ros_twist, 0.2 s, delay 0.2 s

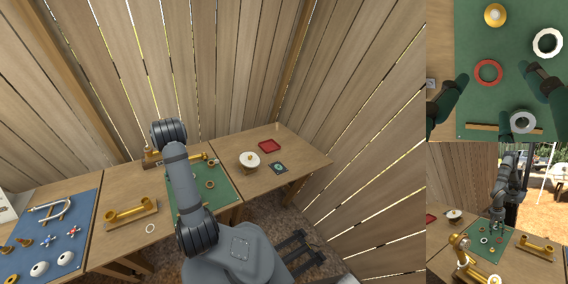R 531 118 97, 0 0 -100, 73 -69 0, 78. Base. Camera 17 134 812, 69 -31 -66, -41 -91 0

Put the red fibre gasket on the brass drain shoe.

twist: {linear: {x: -0.031, y: 0.055, z: -0.082}, angular: {x: 0.00, y: 0.00, z: 0.00}}
gripper: {position: 0.078}
cmd_vel: {linear: {x: 0.000, y: 0.000}, angular: {z: 0.00}}
